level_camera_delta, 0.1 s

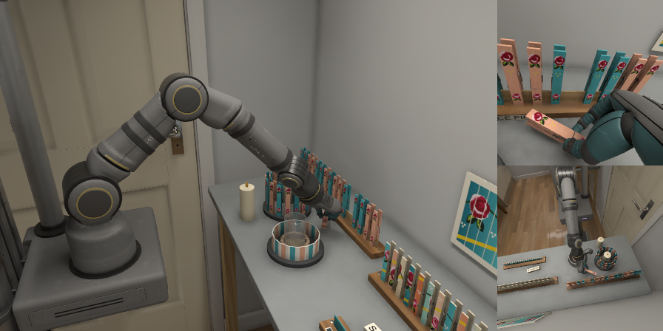R 196 587 906, -3 87 49, 95 17 -25, 2, tips 13 29 104, 13 50 105, 6 38 53. Base. Camera 634, -1 43 90, 100 2 0

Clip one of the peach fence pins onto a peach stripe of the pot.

R505496469500502500498t501513496i502488495m500500500 B500500500
